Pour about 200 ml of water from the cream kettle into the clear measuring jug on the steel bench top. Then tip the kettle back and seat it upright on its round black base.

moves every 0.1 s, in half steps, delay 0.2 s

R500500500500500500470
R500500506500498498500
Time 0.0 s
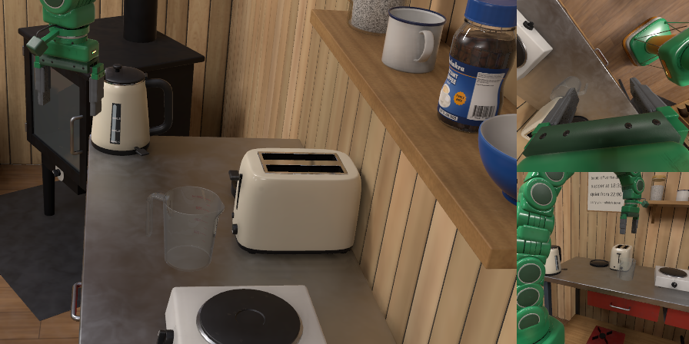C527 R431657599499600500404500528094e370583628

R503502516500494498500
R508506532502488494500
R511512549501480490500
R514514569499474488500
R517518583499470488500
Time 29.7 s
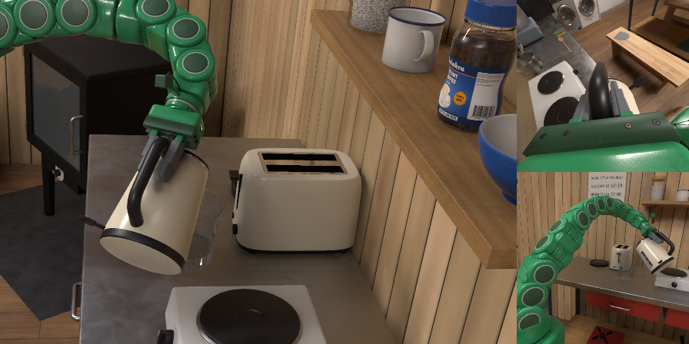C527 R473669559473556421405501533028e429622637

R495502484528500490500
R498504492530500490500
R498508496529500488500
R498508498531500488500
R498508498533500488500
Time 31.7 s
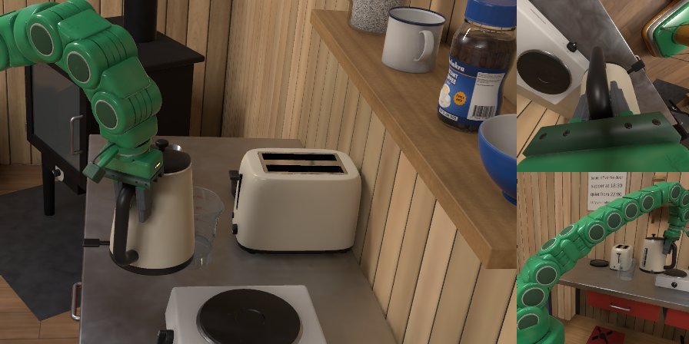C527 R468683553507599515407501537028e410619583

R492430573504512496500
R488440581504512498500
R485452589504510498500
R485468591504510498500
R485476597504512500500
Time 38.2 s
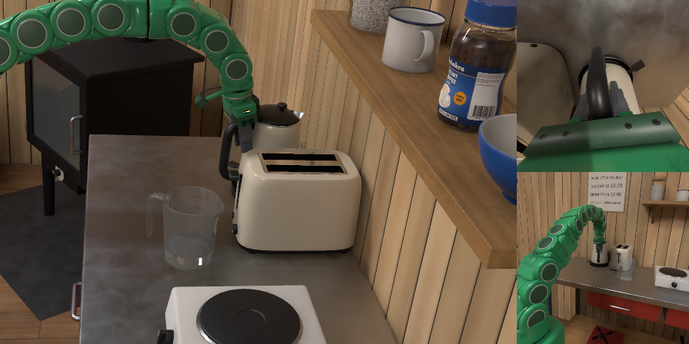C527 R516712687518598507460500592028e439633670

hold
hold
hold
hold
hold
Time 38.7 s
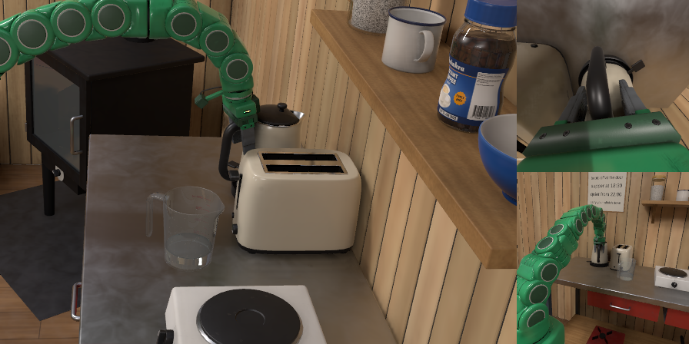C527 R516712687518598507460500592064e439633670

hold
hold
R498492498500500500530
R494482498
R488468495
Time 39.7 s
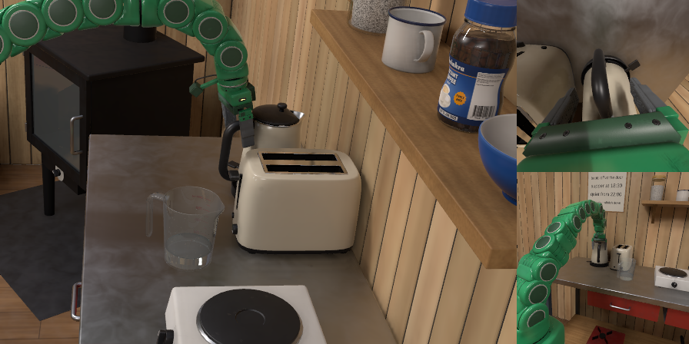C527 R513703685520598508460501592094e433625669

R467452484509500479500
R467452484511500475500
R465452484511500475500
R465458484511500477500
R471468488507500482500e439470483
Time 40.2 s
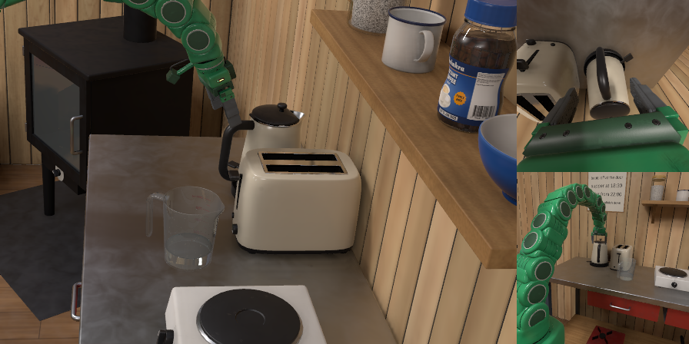C527 R504689681536592516460500592094e414609666

R479476491505500488500e459482490
R490484495504500492500
hold
hold
hold
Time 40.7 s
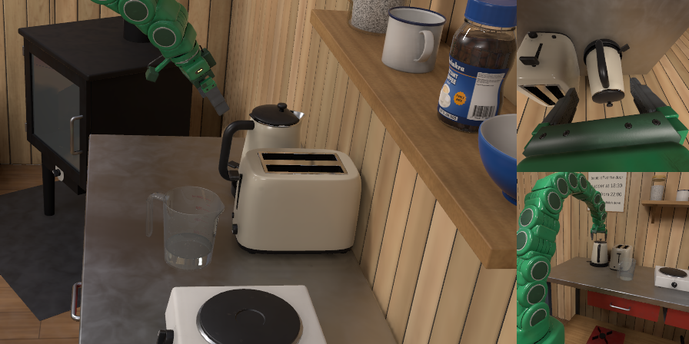C527 R497681678550584522460500592094e400602661

hold
hold
hold
hold
hold
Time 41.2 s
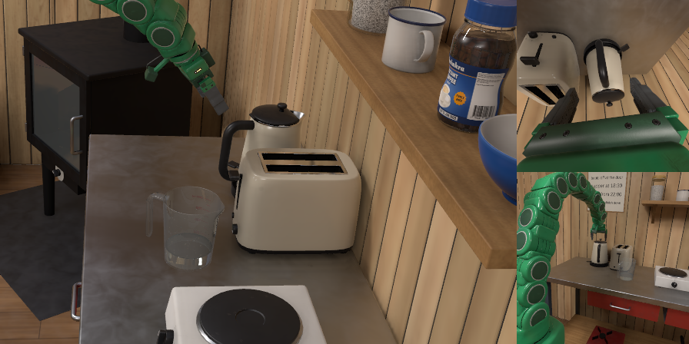C527 R497681678550584522460500591094e400602661

hold
hold
hold
hold
hold
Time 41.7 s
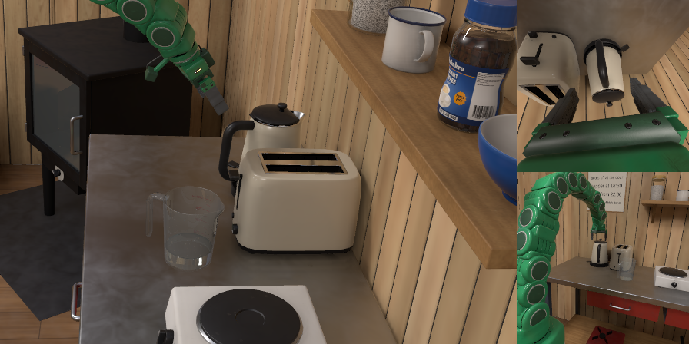C527 R497681678550584522460500591094e400602661

hold
hold
hold
hold
hold
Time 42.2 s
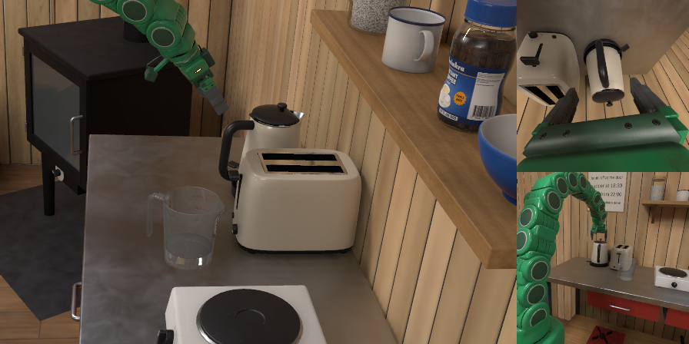C527 R497681678550584522460500591094e400602661

done
